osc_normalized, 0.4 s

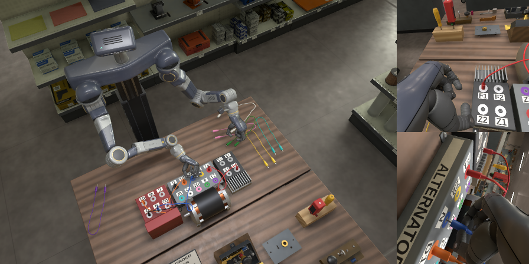R 541 78 82, 77 -40 -50, 42 90 -7, 1, tips 19 35 105, 18 57 107, 6 45 63, -10 43 56, -22 42 51. L 499 361 202, 19 -41 -89, -90 -43 0, 14, tips 17 -26 107, 17 -68 108, 6 -43 74, -10 -40 66, -21 -39 59. Base. Camera 1181 -140 1587, -50 22 -84, 48 88 -5

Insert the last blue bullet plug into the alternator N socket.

[-0.032, 0.022, -0.001, -0.031, 0.008, 0.010, 1.00, 0.003, 0.033, -0.021, 0.007, -0.030, -0.021, 0.000, 0.000, 0.000, -0.005, 0.000, 0.001, 0.000, 0.000, 0.000, 0.000, 0.000, 0.000, 0.000, 0.000, 0.000, 0.69, 0.000, 0.000, 0.000, 0.000, 0.000, 0.000, 0.000, 0.000, 0.000, 0.000, 0.000, 0.000, 0.000, 0.000, 0.000, 0.000, 0.000, 0.000]
